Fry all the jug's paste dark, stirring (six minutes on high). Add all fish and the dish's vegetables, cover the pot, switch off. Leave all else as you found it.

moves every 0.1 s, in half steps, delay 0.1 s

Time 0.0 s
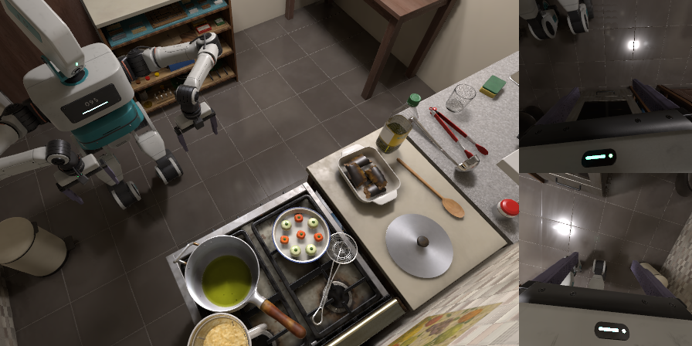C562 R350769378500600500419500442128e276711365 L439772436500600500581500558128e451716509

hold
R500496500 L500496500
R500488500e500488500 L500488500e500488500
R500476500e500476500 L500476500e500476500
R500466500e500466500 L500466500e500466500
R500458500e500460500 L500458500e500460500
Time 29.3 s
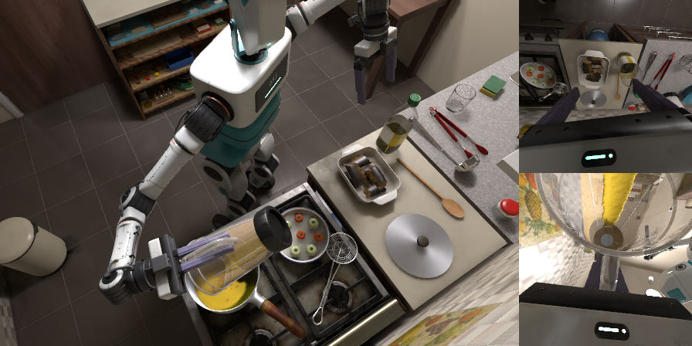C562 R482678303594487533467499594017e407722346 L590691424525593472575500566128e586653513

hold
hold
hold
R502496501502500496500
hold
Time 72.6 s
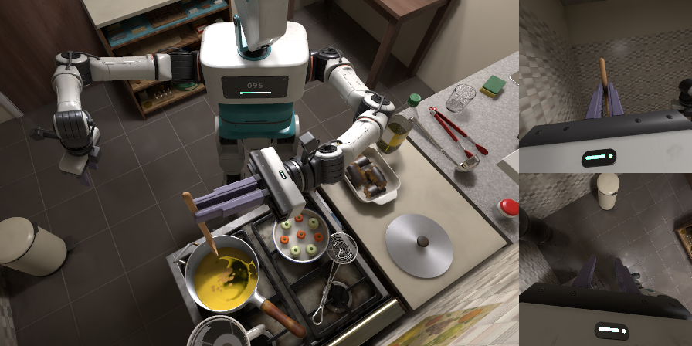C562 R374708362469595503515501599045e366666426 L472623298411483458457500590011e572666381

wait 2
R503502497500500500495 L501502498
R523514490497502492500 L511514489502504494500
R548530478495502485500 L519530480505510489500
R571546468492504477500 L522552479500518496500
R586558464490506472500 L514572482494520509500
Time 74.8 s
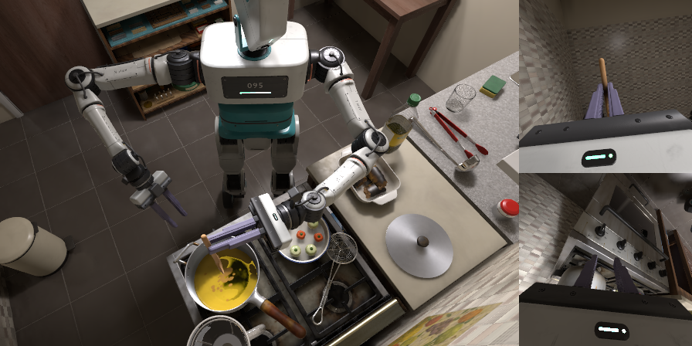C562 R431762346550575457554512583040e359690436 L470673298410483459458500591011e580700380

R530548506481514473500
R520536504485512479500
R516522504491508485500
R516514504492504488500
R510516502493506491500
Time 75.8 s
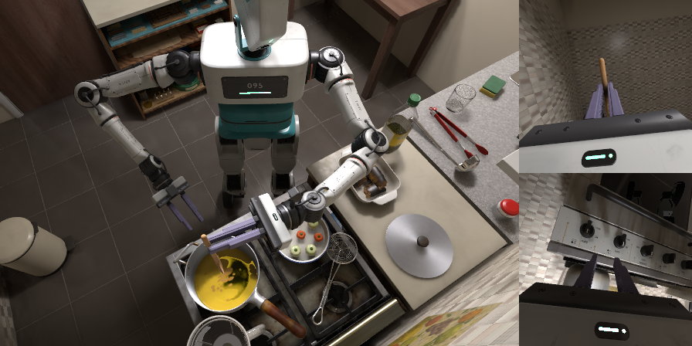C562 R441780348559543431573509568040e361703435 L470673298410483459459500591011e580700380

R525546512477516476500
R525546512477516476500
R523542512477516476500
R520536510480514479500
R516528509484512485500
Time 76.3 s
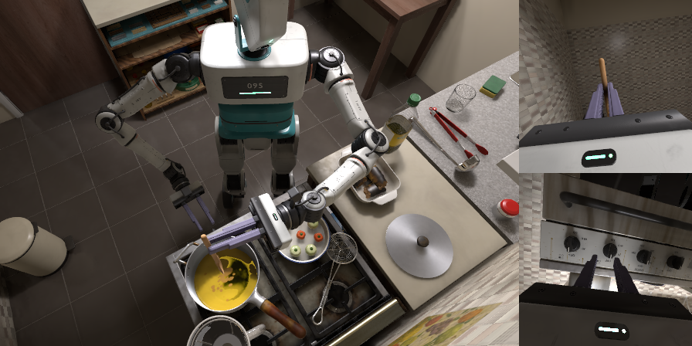C562 R449793351555513417583503555040e371724426 L470673298410483459458500591011e580700380

R510518506489508489500
R507510503494504493500
hold
R500502500
hold
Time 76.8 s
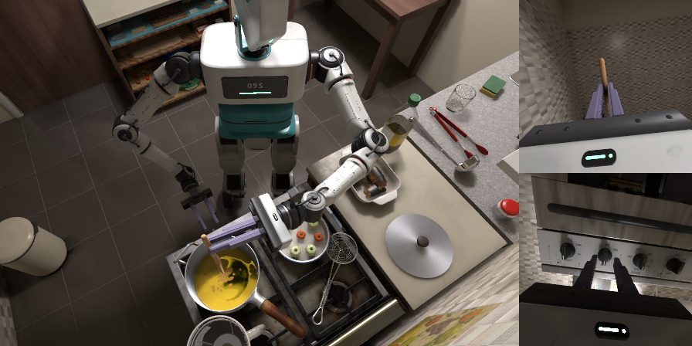C562 R452797353550500413587500550040e378735425 L470673298410483459458500591011e580700380

hold
hold
R505500493 L500524500
R508498486 L500552500
R510498480 L500576500e496552509
R509500482 L500588500
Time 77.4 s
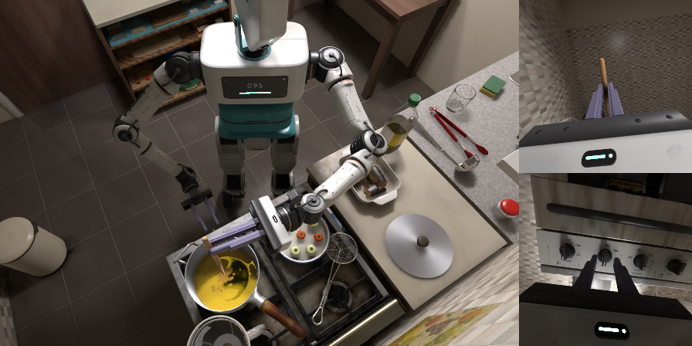C562 R452797351550500413587500550040e378735424 L470678298410483459458500591011e580704381

R510500485 L500592500
R509500484 L500590500
R505500487 L500580500
R506500491 L500566500
R504500495 L500552500
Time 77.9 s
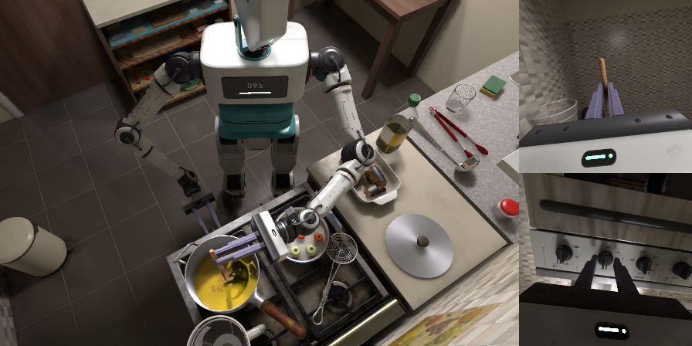C562 R455797347550500413587500550040e380736422 L470702298410483459459500591011e576721385

L499540502
L500530500
L500522500
L500512500
hold
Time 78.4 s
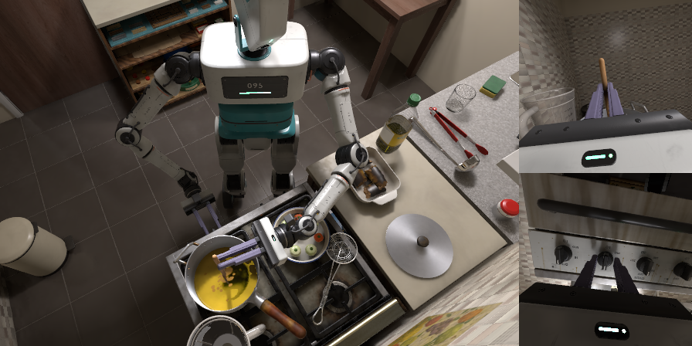C562 R455797346550500413587500550040e381736422 L470713298410483459459500591011e574727387

hold
R500500500500502500460
hold
hold
hold
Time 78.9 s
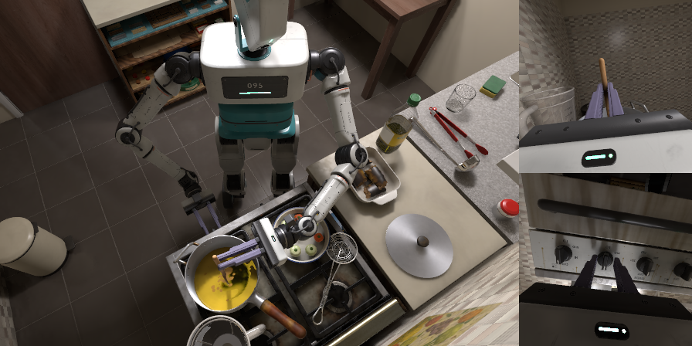C562 R455797346549500413587500549040e381737422 L470713298410483459459500591011e574727387

hold
hold
hold
hold
hold
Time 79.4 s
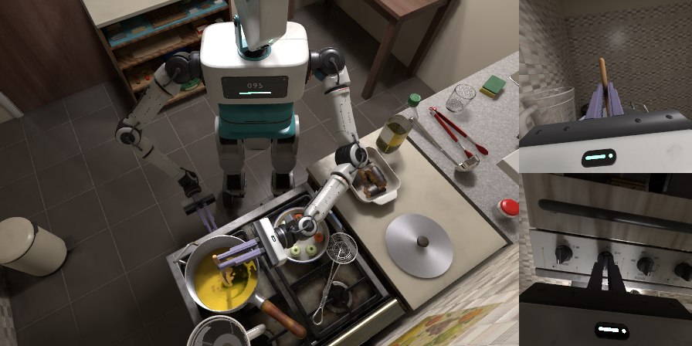C562 R455797346549500413587500549011e381737422 L470713298410483459459500591011e574727387

hold
R502500501495498507500
R502500501491498516500
R501500503486498524500
R501500503484498530500
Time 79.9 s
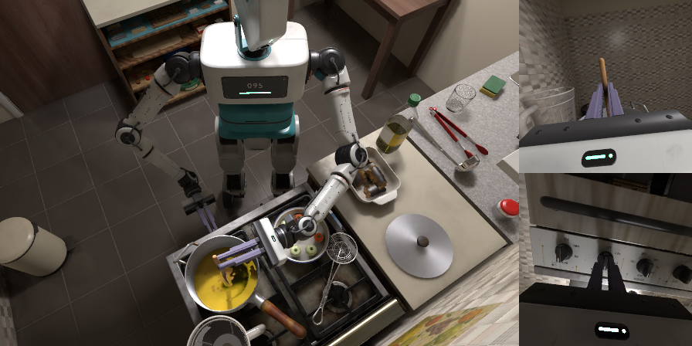C562 R455797346549500413587506549011e381737422 L470713298410483459459500591011e574727387

R501500503484498530500
R502500501484498530500e502498494
R502500501483498532500
R501500503483498532500
R501500503483498532500
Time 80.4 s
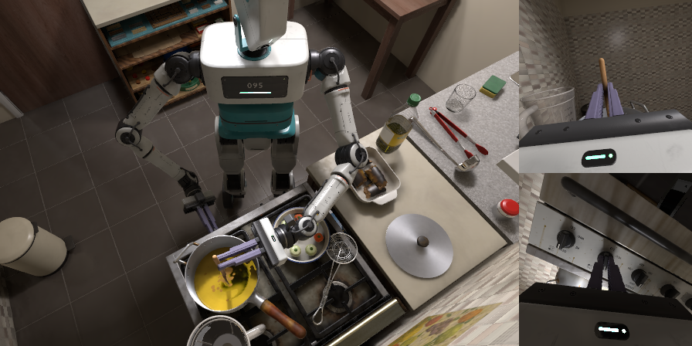C562 R455797346549500413581537546011e381736422 L470713298410483459459500591011e574727387

R501500503483500532500
R501500503484500530500
R501500503484500530500
R503500503483498532500
R503500503483498532500
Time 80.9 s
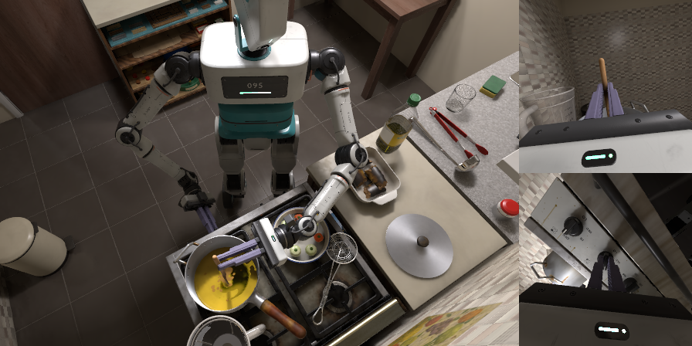C562 R455797346549500413566566537011e381737423 L470713298410483459459500591011e574727387

R503502503484498530500
R503502503484498530500
R503502503483498532500e502500494
R503502503484498530500
R503502503485498526500 L500500500
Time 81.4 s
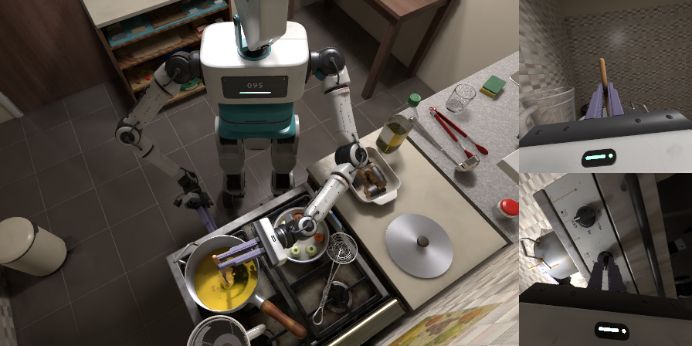C562 R455797346549500413543587524011e381737423 L470713298410483459459500591011e574727387

R503502503487498523500
R503502503491498518500
R503502503494498510500
R503502503498498506500
hold
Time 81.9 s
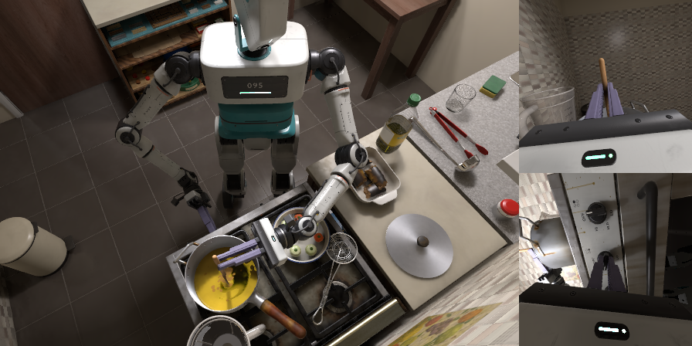C562 R455797346549500413526595515011e381737423 L470713298410483459459500591011e574727387

hold
R503502503500498500529 L517500511
L528500522
L501500529
L460500529
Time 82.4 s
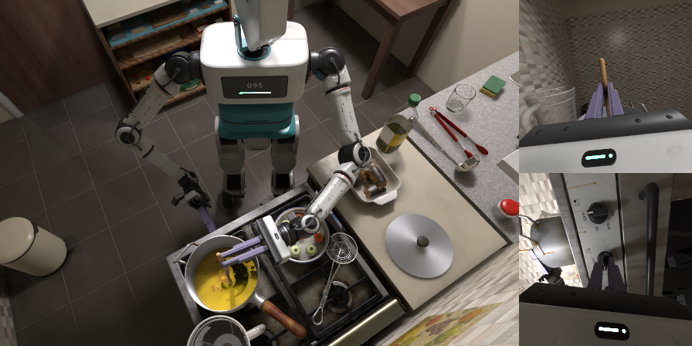C562 R455797346549500413526596514011e381737423 L472713300411483459458500591011e578728389

L438498503
L444500469
L469500442
R497500501 L499500433
R493500512 L531498439
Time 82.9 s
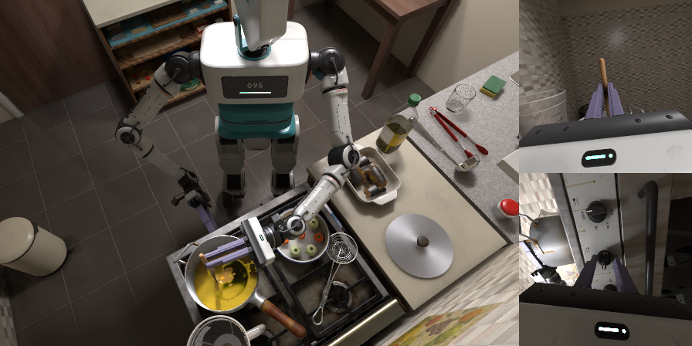C562 R455797347550500413525596515040e381737423 L462713299410483460459500591011e566727385

R486500524 L551500454
R483500532 L565500479
R483500532 L570500503500498500500
R490500520 L566500529e580516522
L551500549e585518530
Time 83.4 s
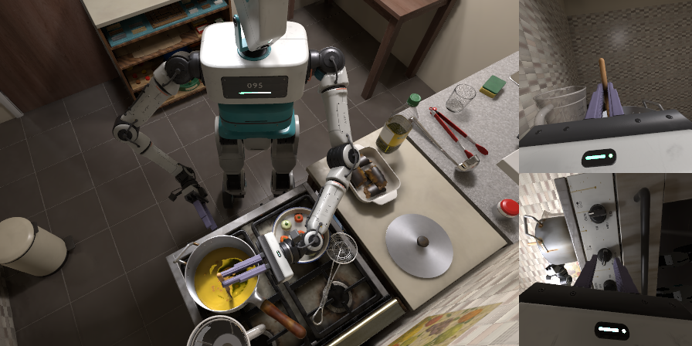C562 R452797352550500413525596515040e378735426 L473713287410483459458500591011e568723384

L530502564
L508500570
L485498569
L464498563
L447500545
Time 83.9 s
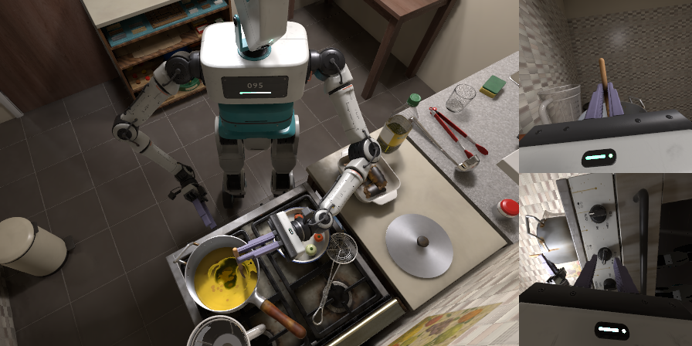C562 R451797353550500413525596515040e378735426 L481713304411483458458500591011e586728393

L437500528
L430500508
L430500487
L439500464
L452500448
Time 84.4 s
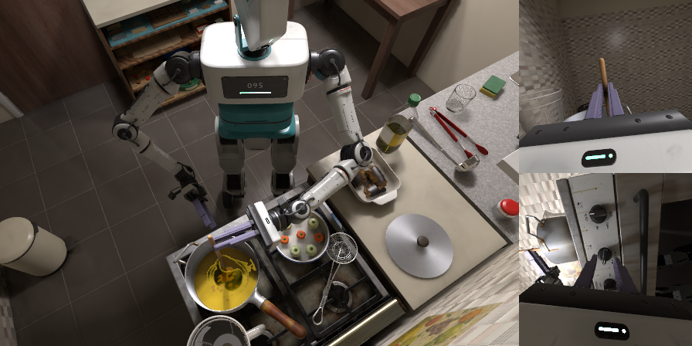C562 R451797353550500413525596515040e378735426 L464713310411482459458500591011e578731391

L474498436
L496500429
L520502435
L540500443
L559500461
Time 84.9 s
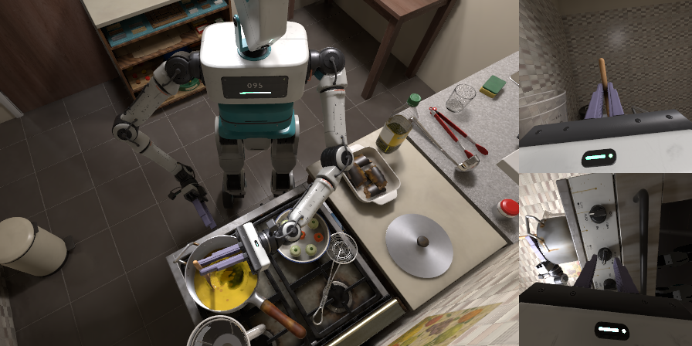C562 R451797353550500413526596515040e378735426 L459713293410482459459500591011e561725384

L569500485
L568500513
L556500538e579516523
L531500558
L503500566
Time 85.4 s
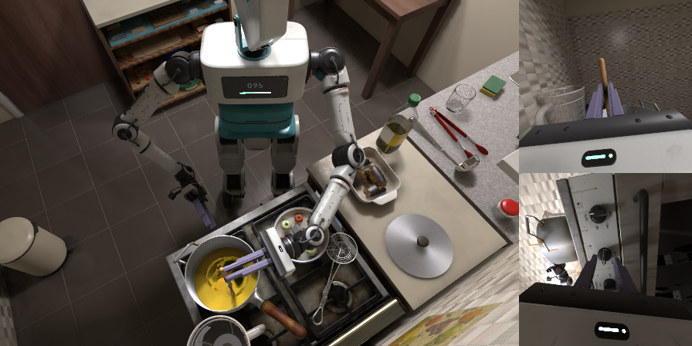C562 R451797353550500413525596515040e378735426 L476713292411483458458500591011e573725386

L470500553
L447498530
L444498495
L459500462
L497500449
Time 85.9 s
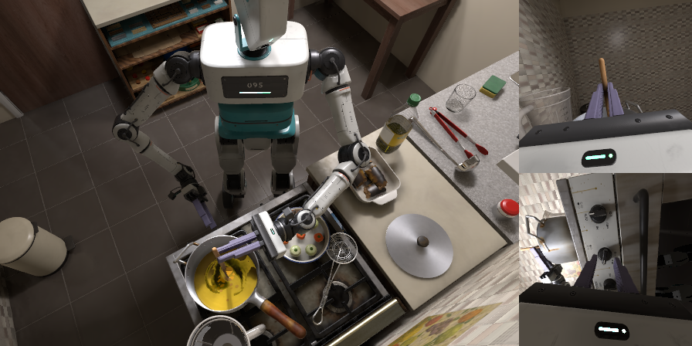C562 R451797353550500413525596515040e378735426 L468713302411483459458500591011e575729389

L534500458
L554500494
L551500529
L521500554
L487500564
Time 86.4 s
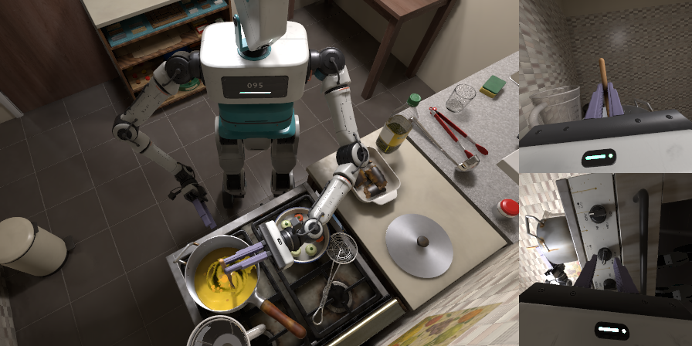C562 R451797353550500413525596515040e378735426 L475713297411483458458500591011e577727388

L454500548
L436500524
L431498494
L441500465
L460500445
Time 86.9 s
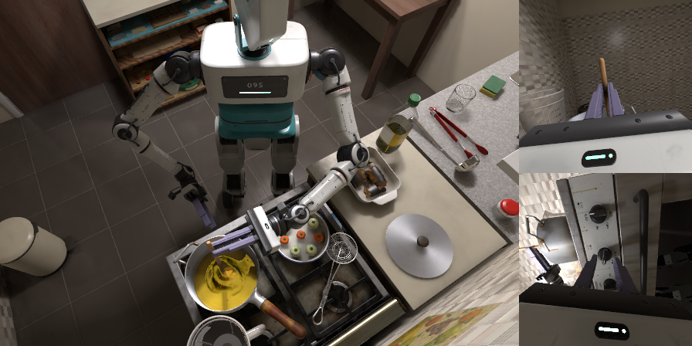C562 R451797353550500413525596515040e378735426 L464713306411483459458500591011e574730389

L482500432
L509500430
L530500437
L550500451
L565500468
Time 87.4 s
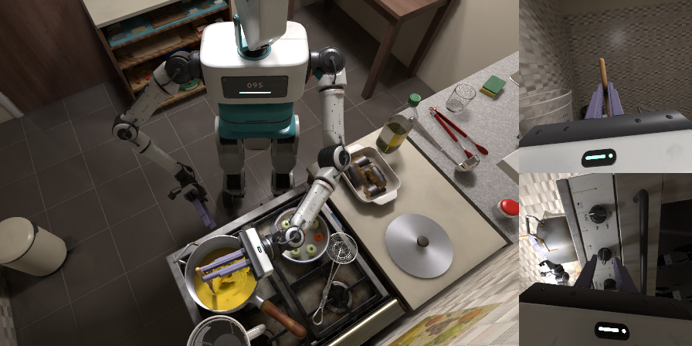C562 R451797353550500413525596515040e378735426 L461713289410482459459500591011e558723383

L573500491e550496499
L571500511
L562500534
L548500552
L528500565
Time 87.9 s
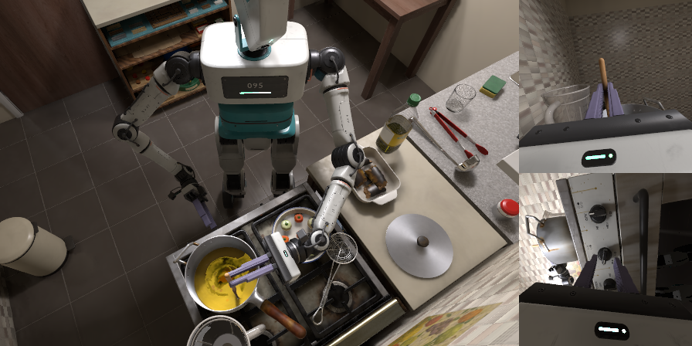C562 R451797353550500413525596515040e378735426 L479713289411483458458500591011e572723385

L510500567
L502498544
hold
hold
L498500499
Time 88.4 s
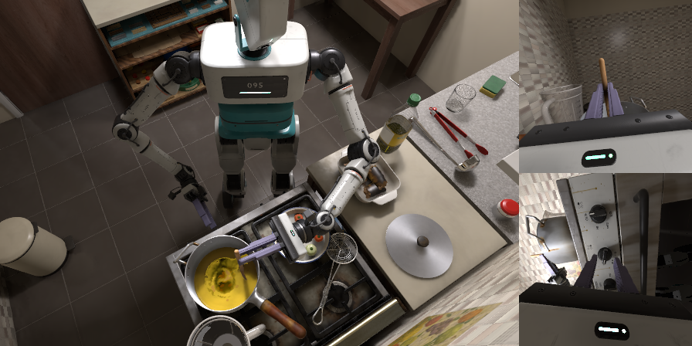C562 R451797353550500413525596515040e378735426 L483713301411483458458500591011e585728392

hold
hold
L500500500
L494500510
L478500534
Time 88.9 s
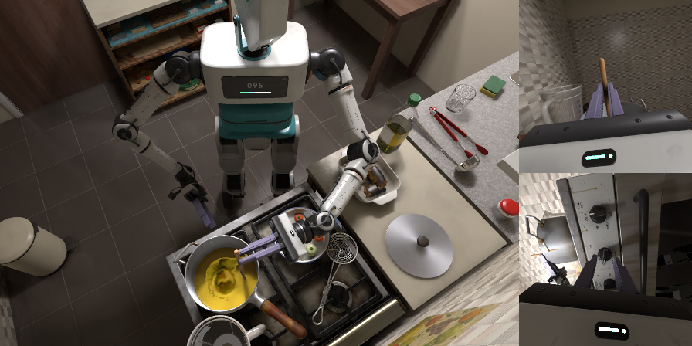C562 R451797353550500413525596515040e378735426 L483713301411483459458500591011e585728392

L459500548
L442498541
L433500522
L431500496
L438500473
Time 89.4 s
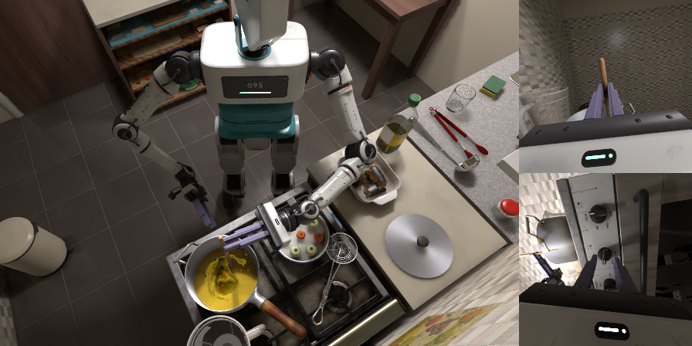C562 R451797353550500413525596515040e378735426 L473713310411483459458500591011e582731393

L452500453
L473500439
L499500433
L527500440
L550500458
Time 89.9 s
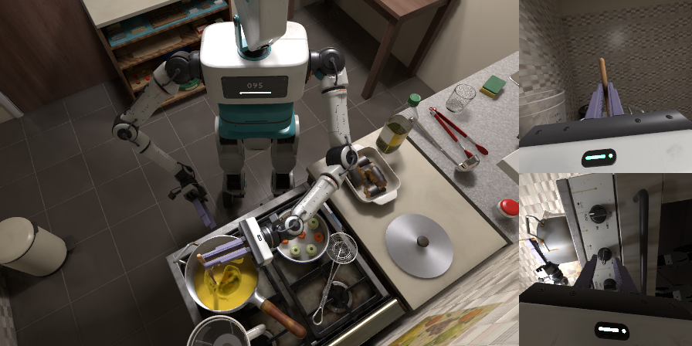C562 R451797353550500413525596515040e378735426 L461713297410482459459500591011e565727386

L562500484
L560500518e565506516
L538500544
L501500556
L469500546
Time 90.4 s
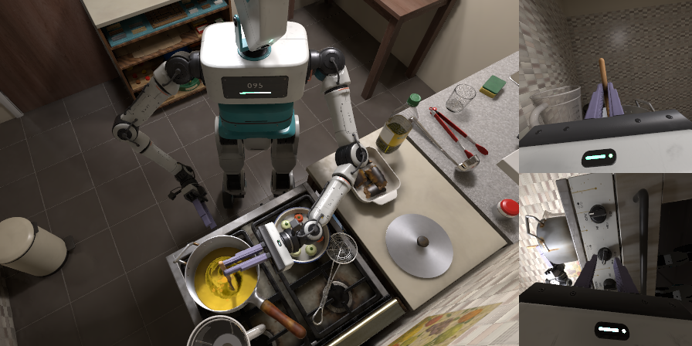C562 R451797353550500413525596515040e378735426 L474713296411483458458500591011e575727387

L449500509
L455498473
L484498448
L522500446
L553500470
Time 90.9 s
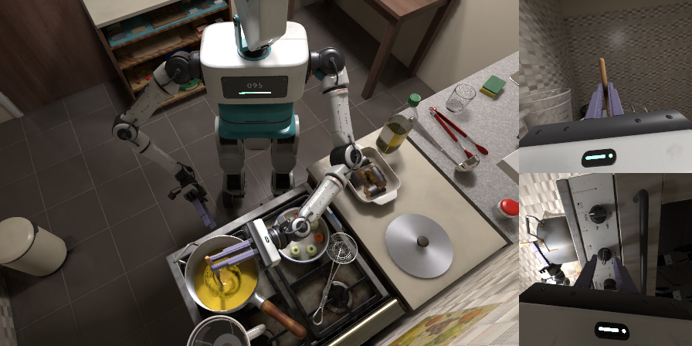C562 R451797353550500413526596515040e378735426 L466713296410483459458500591011e568727386

L565500500
L556500533
L535500557
L506500569
L478500565
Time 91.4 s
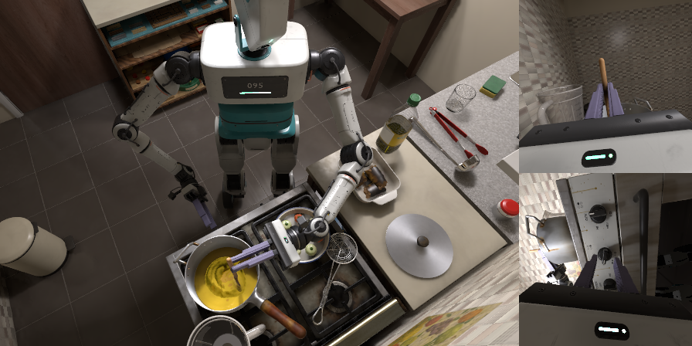C562 R451797353550500413525596515040e378735426 L479713297411483458458500591011e580728390

L453500552
L437500533
L430500508
L431498485
L440500463
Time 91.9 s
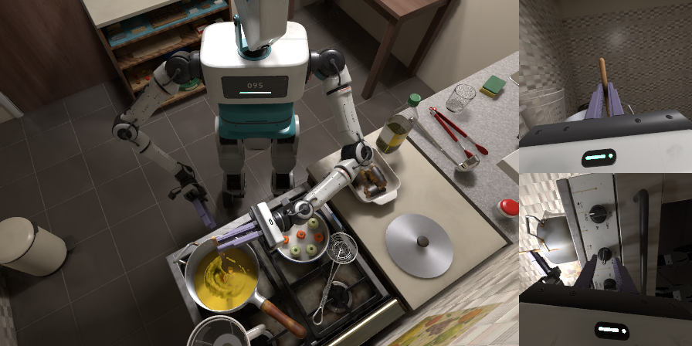C562 R451797353550500413525596515040e378735426 L467713310411483459458500591011e579732392

L457502446
L478500433e436468472
L499500428
L521500433
L540500443
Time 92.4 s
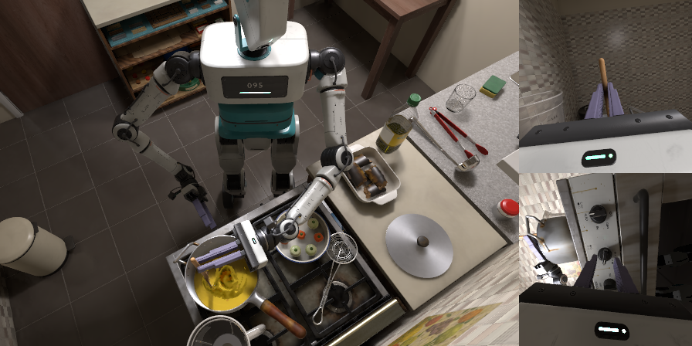C562 R451797353550500413525596515040e378735426 L457713295410482459459500591011e560725384

L557500456
L566500475
L572500497
L568500519
L557500540
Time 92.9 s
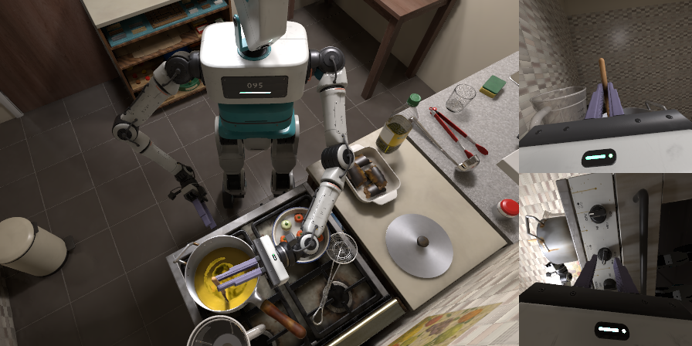C562 R451797353550500413526596515040e378735426 L472713286411483459458500591011e563721382

L539500557
L518500568
L495500571
L470500563
L448500548
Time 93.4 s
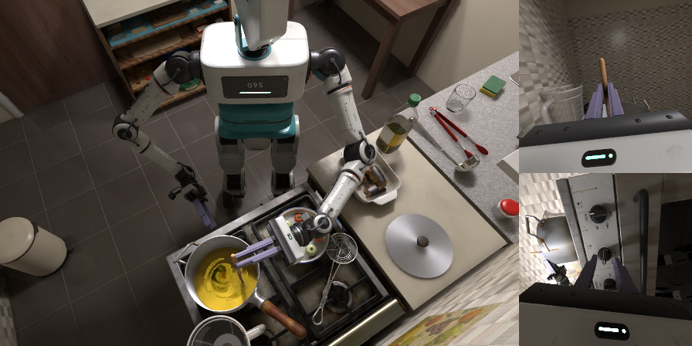C562 R451797353550500413525596515040e378735426 L481713301411483458458500591011e583729391

L435498523
L432500496
L444500467
L465500447
L499498439
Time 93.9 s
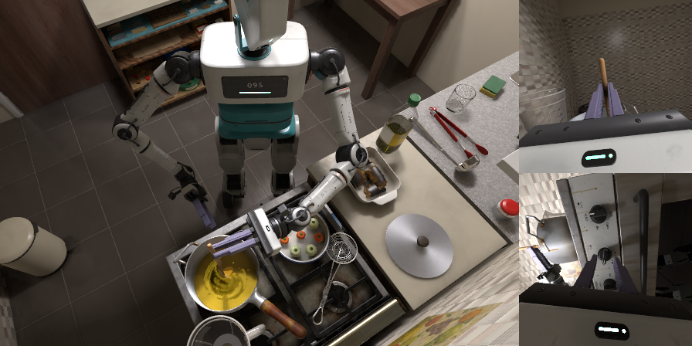C562 R451797353550500413525596515040e378735426 L465713304410482459458500591011e573730389

L529500449
L554500479
L553500513e553502513
L528500544e558512521
L489500554
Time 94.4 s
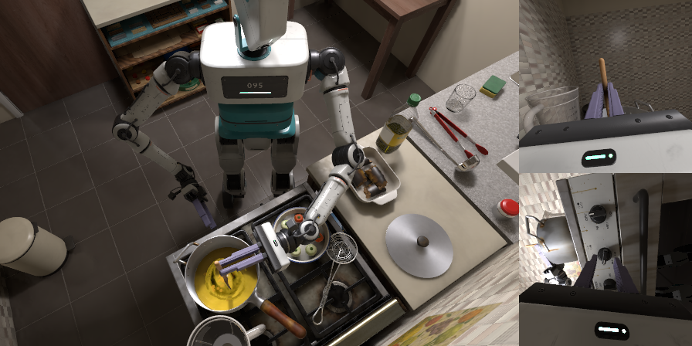C562 R451797353550500413525596515040e378735426 L473713296411483458458500591011e573727387

L455500531
L442500498
L453500462
L473498450
L489500469
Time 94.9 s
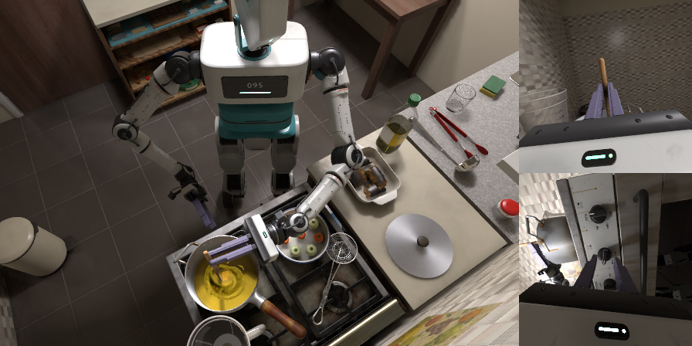C562 R451797353550500413525596515040e378735426 L463713299411482459458500591011e569728387

hold
hold
hold
L500500500
L504500495
